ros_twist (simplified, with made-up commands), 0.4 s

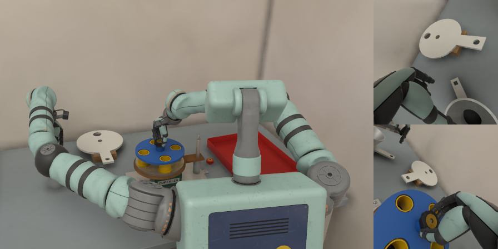R 532 141 166, 0 0 -100, 94 34 0, 34, tips 17 16 105, 20 64 105, 4 61 105. L 612 496 112, -37 2 -93, -91 18 36, 60, tips 13 10 103, 13 -88 104, 5 -37 63. Base. Camera -592 305 812, 87 -19 -45, -19 -98 5

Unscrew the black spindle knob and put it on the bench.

right_twist: {linear: {x: 0.000, y: 0.001, z: 0.001}, angular: {x: -0.01, y: 0.00, z: 0.87}}
right_gripper: {position: 0.019}
right_thumb: {thumb_x: 0.007, thumb_y: 0.033, thumb_z: -0.017}
right_index: {index_x: -0.002, index_y: -0.018, index_z: -0.005}
right_middle: {middle_x: -0.001, middle_y: -0.017, middle_z: -0.009}
left_twist: {linear: {x: 0.001, y: 0.001, z: -0.001}, angular: {x: 0.00, y: 0.00, z: 0.00}}
left_gripper: {position: 0.061}
left_thumb: {thumb_x: 0.000, thumb_y: 0.000, thumb_z: 0.000}
left_index: {index_x: 0.000, index_y: 0.000, index_z: 0.000}
left_middle: {middle_x: 0.000, middle_y: 0.000, middle_z: 0.000}
cmd_vel: {linear: {x: 0.000, y: 0.000}, angular: {z: 0.000}}
